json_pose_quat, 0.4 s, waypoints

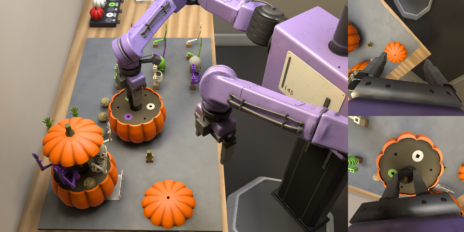R 461 -394 153, 1 -1 -100, -6 100 -1, 36. L 424 -23 292, 0 0 -100, 0 100 0, 94. Base. Camera 817 428 1100, -34 -55 -76, -84 54 -2
{"right": {"position": [0.461, -0.394, 0.153], "rotation": [0.003, -0.029, 1.000, -0.005], "gripper": 0.036}, "left": {"position": [0.424, -0.023, 0.292], "rotation": [0.000, -0.001, 1.000, 0.000], "gripper": 0.094}, "base": [0.000, 0.000, 0.000]}

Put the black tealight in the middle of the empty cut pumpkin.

{"right": {"position": [0.461, -0.385, 0.146], "rotation": [0.003, -0.030, 1.000, -0.002], "gripper": 0.033}}
